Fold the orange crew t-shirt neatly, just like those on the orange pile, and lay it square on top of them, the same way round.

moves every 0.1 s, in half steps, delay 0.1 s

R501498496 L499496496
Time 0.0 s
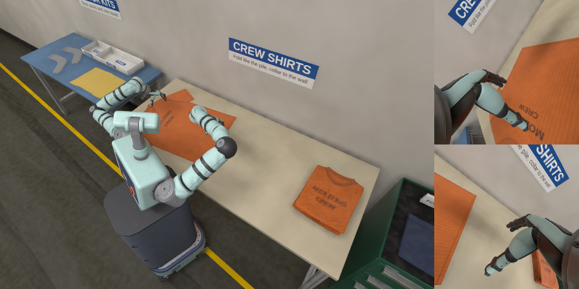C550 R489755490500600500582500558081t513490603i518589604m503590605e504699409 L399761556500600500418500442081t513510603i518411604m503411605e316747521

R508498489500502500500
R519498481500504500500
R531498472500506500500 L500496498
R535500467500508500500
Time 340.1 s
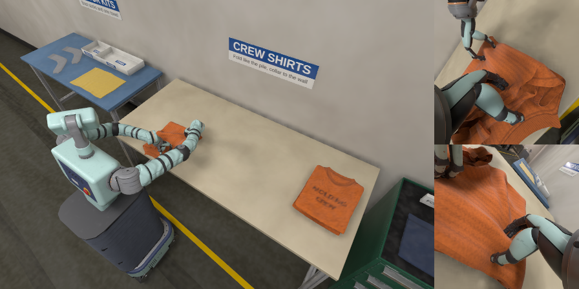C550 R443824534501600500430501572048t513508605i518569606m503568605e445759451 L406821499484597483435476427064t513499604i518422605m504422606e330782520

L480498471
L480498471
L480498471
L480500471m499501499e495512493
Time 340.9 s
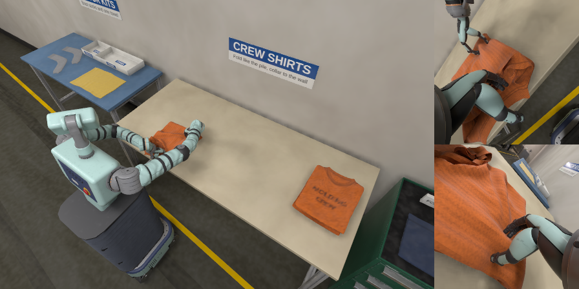C550 R443824534501600500430501572048t513508605i518569606m503568605e445759451 L398821486484597483435476427063t513499604i518422605m503423605e328785518

L484498475
L485498479498500500500
L487498482
L488498484
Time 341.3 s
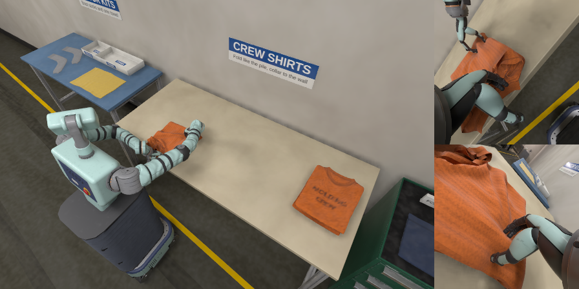C550 R443824534501600500430501572048t513508605i518569606m503568605e445759451 L394821481484597482435476428063t513499604i518422605m503423605e328786517

L490494486
L490486488502500498500
L492480489505500497500
L495478493
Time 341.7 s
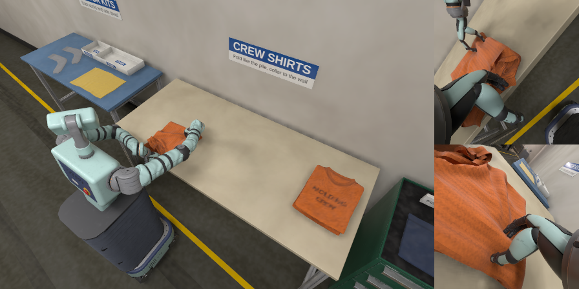C550 R443824534501600500430501572048t513508605i518569606m503568605e445759451 L392820477485597483435477427063t513499604i518422605m503423605e329786517

L496478497502500498500
L495478503502500498500
L493476509502500498500e499490508
L492474513502498498500
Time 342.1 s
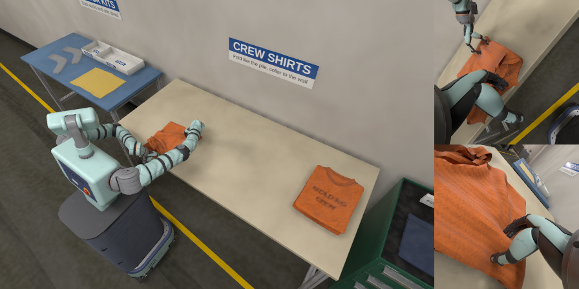C550 R443824534501600500430501572048t513508605i518569606m503568605e445759451 L391816477487598485435480427063t513499604i518422605m503423605e330782519

L491474519
L490472525500498500500
L490472527500496500500e488468526
L487472530502496498500e487456532
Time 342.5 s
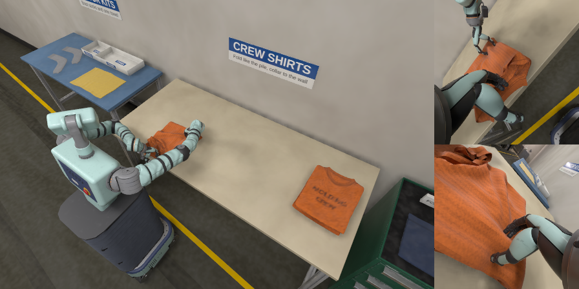C550 R443824534501600500430501572048t513508605i518569606m503568605e445759451 L389810481488598486436481426063t513499604i518422605m503423605e329778523

L489472535e481462530
L490470539500496500500e476474523
L490470539e475482518
L492482523
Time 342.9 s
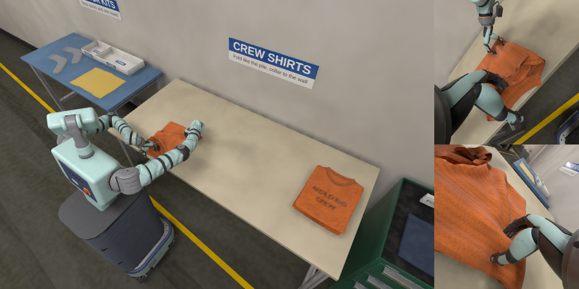C550 R443824534501600500430501572048t513508605i518569606m503568605e445759451 L387804489489598486438483424063t513499604i518422605m503423605e325770529

hold
L500498500
hold
hold
R496494497502500502500
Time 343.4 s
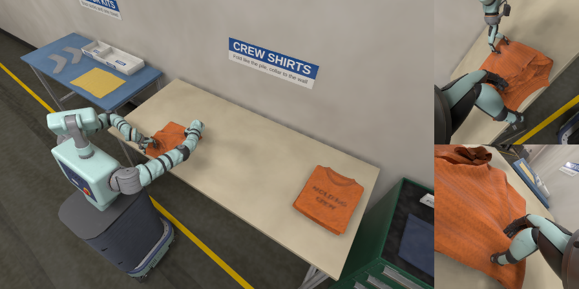C550 R443824534501600500430501572048t513508605i518569606m503568605e445759451 L386802492489598486438482424063t513499604i518422605m503423605e323769530

R496482497504500503500
R494474499503500505500
R494470499
R494470497504500503500t500498500i500503500m500504500
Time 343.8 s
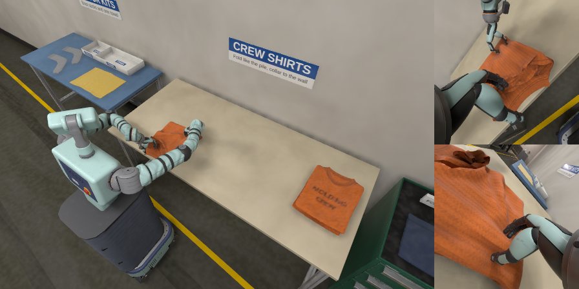C550 R442822534499600501430499572046t513509605i518569606m503567605e447758450 L386802492489598486438482424063t513499604i518422605m503423605e323769531

R494472497t500492500i500508500m500510500
R496482497i500508500m500510500
hold
hold
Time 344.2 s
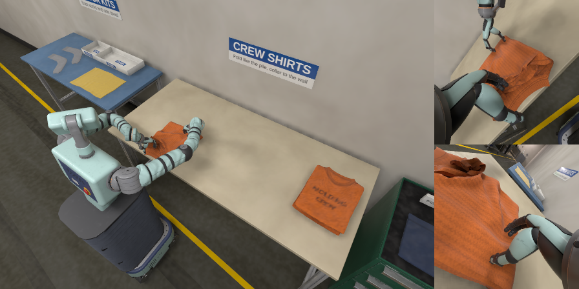C550 R442817534498600503431497572059t513504605i518576606m503575605e449756448 L386802492489598486438482424063t513499604i518422605m503423605e323769531

hold
hold
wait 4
R490490502502502502500t500503500i500496500m500494500e495494507 L497498506
R483484507t500509500i500490500m500489500 L496498512
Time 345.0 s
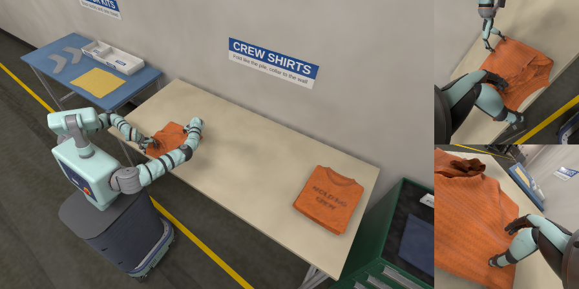C550 R442817534498600502431497572063t513502605i518577606m503578605e449756448 L386802492489598486438482424063t513499604i518422605m503423605e323769530

R482482511504504503500t500510500i500489500m500488500 L496498514500498500500
R480482513504506503500t500509500i500490500m500488500 L498498516
R476482514504506503500t500509500i500489500m500488500 L497498520
R473482516505506505500t500509500i500488500m500488500 L497498522500500502500
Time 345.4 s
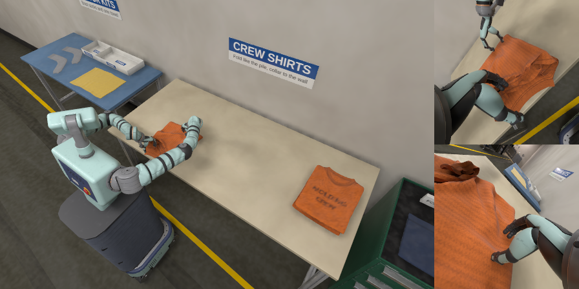C550 R438814537496600505433494574042t513511605i518566606m503565605e449754449 L386802496489598486439482423063t513499604i518422605m503423605e320770531

R473484518505508505500t500509500i500487500m500488500 L497498522
R471486518505508505500t500512500i500493500m500495500 L496498524
R469488519506508503500t500507499i500497499 L494498525
R466490523506508503500t500509498i500493498m500496499 L496498526e480516499
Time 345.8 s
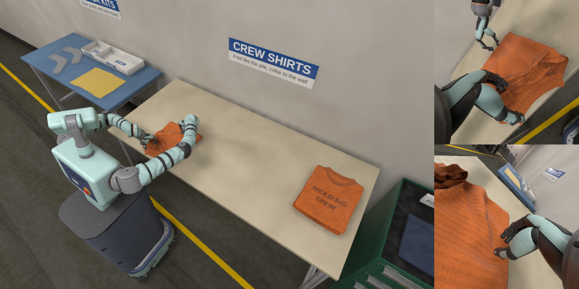C550 R432811542493599508437489577018t513522605i518553606m503552606e447753451 L386803501488598486439481423063t513499604i518422605m503423605e317770532

R462494525507510505500t500503500i500498500m500498500 L496500528500500500500e482516497
R460498526507512505500t500507498i500496499m500498499 L495500530498498502500e482510499
R457500528507510505500t501516494i499491496m500495498 L495498530
R455502530509512505500t500502500i500499500m500499500 L496498528
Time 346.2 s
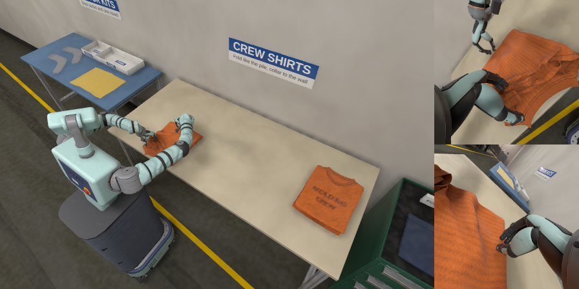C550 R424810548491599514444483581008t513529604i518549605m503550605e444754453 L385803508488598484439480423063t513499604i518422605m503423605e312773532

R455504528510512503500t499495502i500504502m500501501e473504520 L496498528500500500500
R458502526508510503500 L496500528
R464504521506510503500t500496501 L496500528
R471506516506508503500 L498498526500500500500
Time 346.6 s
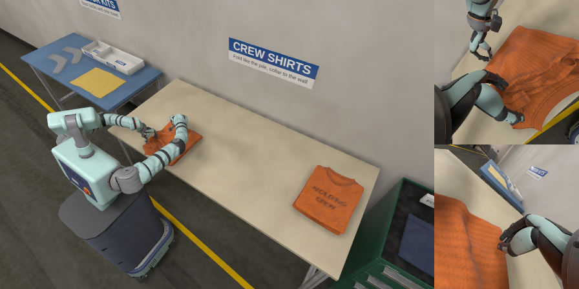C550 R415812555489597520452477584006t513530604i517549605m503549605e439754458 L384803515487598484440479423063t513499604i518422605m503423605e309773532

R480506513504506501500 L498498524500500502500
R487510508502504500500 L496498524
R490516502 L497498522500498500500
R494524501500502500500 L497498520
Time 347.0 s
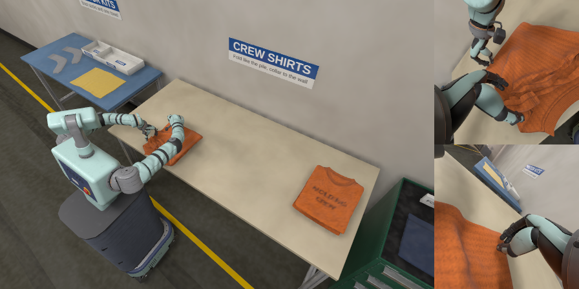C550 R410814559488597523456474586008t513529604i517550606m503549605e434756460 L383804521486598483440478423063t513499604i518422605m503423605e306774532

R494528499500504500500 L499498518500500500500
R496530499 L500498516
R498528498 L498498514500500500500
R499522496 L498498512
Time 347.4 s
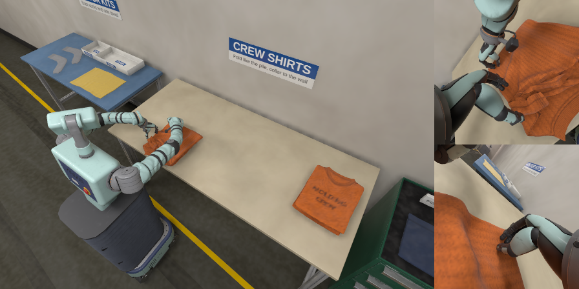C550 R409821560488597523457474587008t513529604i517550606m503549605e429762461 L383804526486598483440478423063t513499604i518422605m503423605e304774532

R499510496 L499496506
R499504496
Rt500498501
Rt500497501
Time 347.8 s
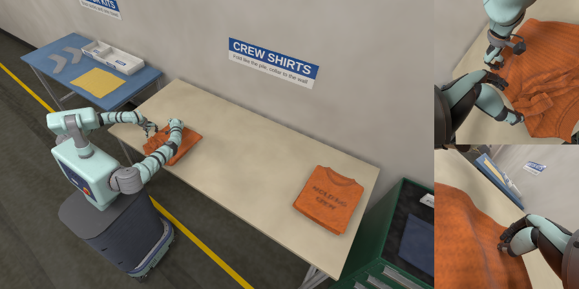C550 R409824560489597523457474587006t513531604i517550606m503549605e427764462 L383804527486598483440478423063t513499604i518422605m503423605e304774533

hold
Rt500496502
Rt499495502
hold
Rt499494501 L502498500
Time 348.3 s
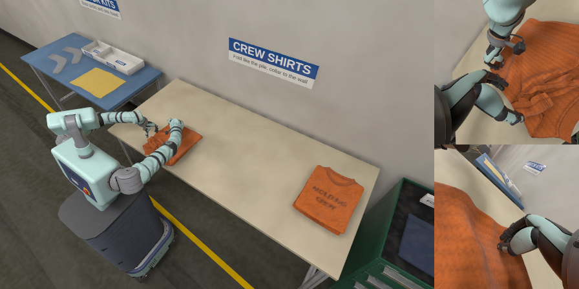C550 R409824560489597523458474587006t513531604i517550606m503549605e427764462 L383804527486598483440478423063t513499604i518422605m503423605e304774533

hold
Rt500494501
Rt500493501
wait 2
Rt499493502 L502508502500498502500e505512495
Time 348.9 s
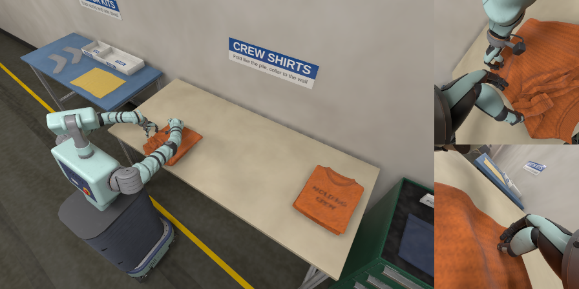C550 R409824560489597523458474587007t513530604i517550606m503549605e427764462 L383804527486598483440478423063t513499604i518422605m503423605e304774532

L503520507498496502500
Rt499493502 L503524509498496502500
Rt500492502 L503522507
L503520505500498500500
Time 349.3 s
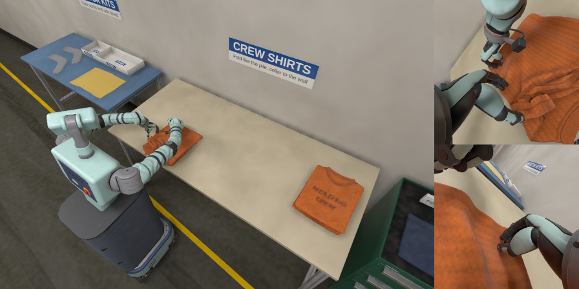C550 R409824560489597523458474587007t513530604i517550606m503549605e427764462 L384808529486597481442476422063t513499604i518422605m503423605e304777531

L502520502
L500522502500498500500
L498522500
Rt499492502 L498520498
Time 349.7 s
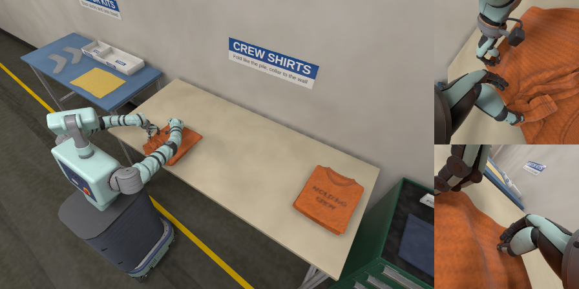C550 R409824560489597523458474587007t513530604i517550606m503549605e427764462 L384813530486597480443476421063t513499604i518422605m503423605e304779530

L496518497
Rt499491502 L495514495
L493508491
L488506486
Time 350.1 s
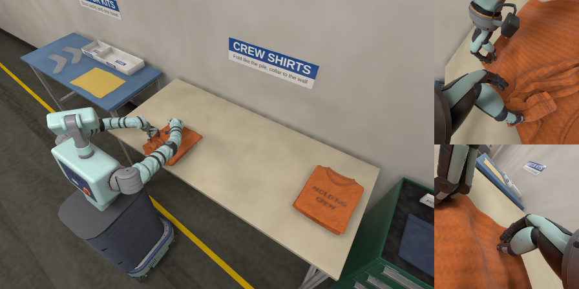C550 R409824560489597523458474587007t513530605i517550606m503549605e427764462 L383818529486597480443476421063t513499604i518422605m503423605e303782528

L487504482
L485502479
L485500478
L485500478
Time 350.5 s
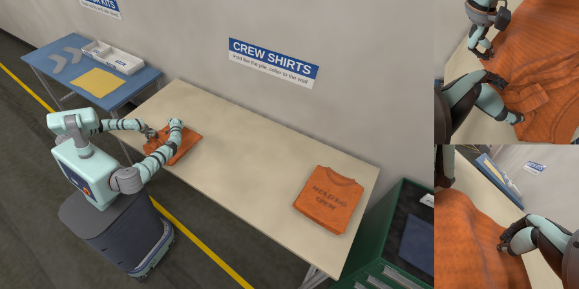C550 R409824560489597523458474587007t513530605i517550606m503549605e427764462 L380819526486597481443476421063t513499604i518422605m503423605e300783528

Rt500491501 L485500479
L483500477
Rt500490501 L484498475
L484498475
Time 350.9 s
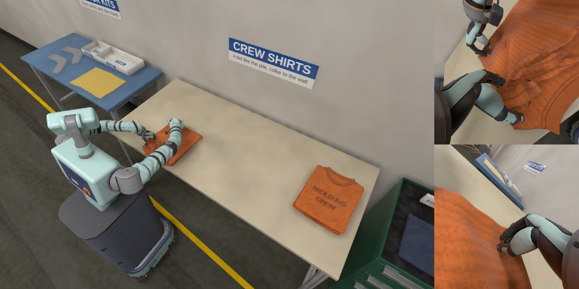C550 R409824560489597523458474587008t513529604i517550606m503549605e427764462 L376820521486597481443476421063t513499604i518422605m503423605e297784527

L482500475
L482500475e491510493
L484498475
L484498473
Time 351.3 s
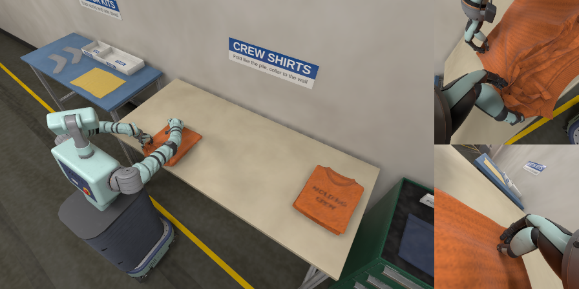C550 R409824561489597523458474587008t513529604i517550606m503549605e427764462 L372820516486597481443476421064t513499604i518422605m503422605e294785526

L482498473m501500501
L480500473m501501501
Rt499491503 L480500473
L480500471
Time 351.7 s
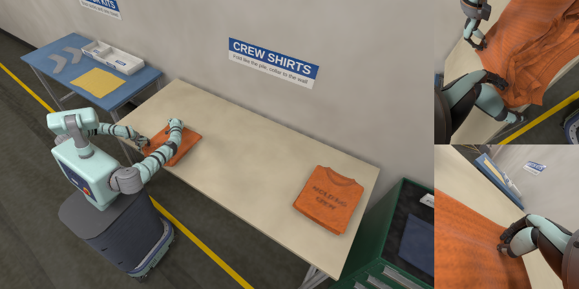C550 R409824561489597523458474587008t513529604i517550606m503549605e427764462 L368820510486597481443476421064t513499604i518422605m504422605e292786526

L480500473
L480500473
Rt500490501 L482500475
L485498478
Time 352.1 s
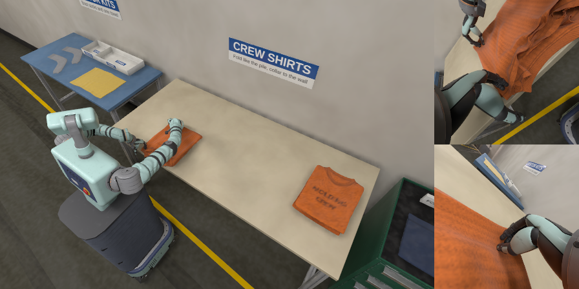C550 R409824560489597523458474587008t512529605i517550606m503549605e427764462 L363821504486597481443476421064t513499604i518422605m504422606e289787525

L487498478
L489498480
L491494482500500500500
L492484485502500498500
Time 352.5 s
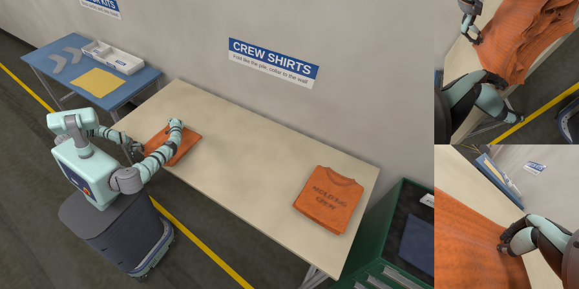C550 R409824560489597523458474587008t513529604i517550606m503549605e427764462 L360821500486597481443476421064t513499604i518422605m504423606e288787524

L494476487505500497500
L497474493504500499500
L502472498502500498500
L508472501502500498500e515488508
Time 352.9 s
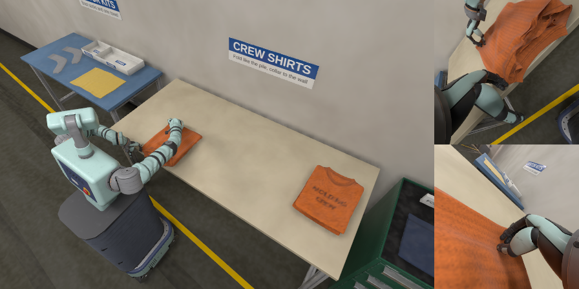C550 R409824560489597523458474587008t513529604i517550606m503549605e427764462 L359817498488598483443479421063t513499604i518422605m504423606e289786526

L511474506
L517474511502500500500
L518472513502500498500
L522472515
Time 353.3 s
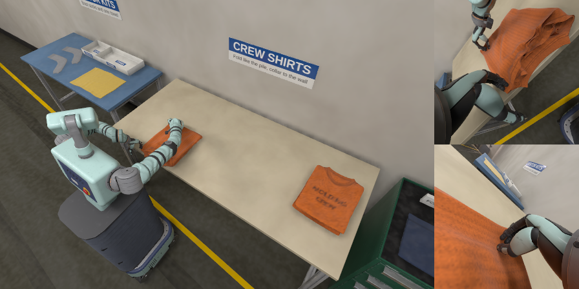C550 R409824560489597523458474587008t513529604i517550606m503549605e427764462 L361811499489598485443481420063t513499604i518422605m504423606e293782528

L526472518
L529472521502500500500
L531474525
L532472527e520494503
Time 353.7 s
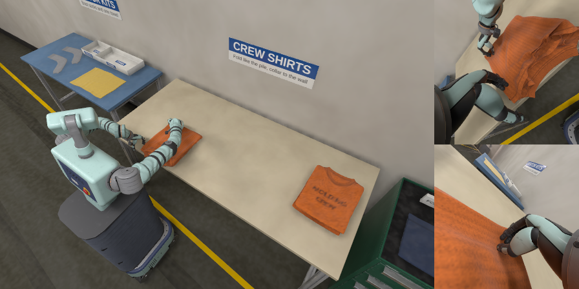C550 R409824560489597523458474587008t513529604i517550606m503549605e427764462 L367805504489598486443482420063t513499604i518422605m504423606e298777531

L533474525e520496501
L520484515e512498502
Le502502500
hold
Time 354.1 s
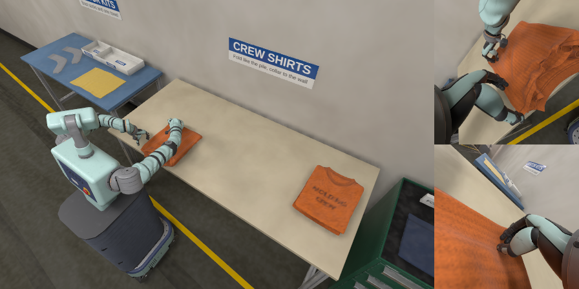C550 R409824560489597523458474587008t513529604i517550606m503549605e426764462 L373801509489598486443482420063t513499604i518422605m504423606e302775532

hold
R499492494 L498498502502502498500
R501480492t500491502 L493498505502504498500
R501474492 L491498505502504498500
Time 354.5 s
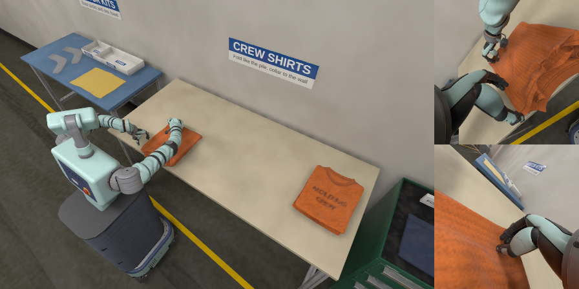C550 R409823560489597523458474587012t513525605i517550606m503549605e427764462 L372801510490599487442483421063t513499604i518422605m504423606e301775532

R499468492500502500500t501497501 L489498504503506496500
R500468490t500504500 L487496506503506496500
R502472488500502500500t500507499e519472497 L487498506504506499500
R502476486500504500500t500507498 L487498508505506497500
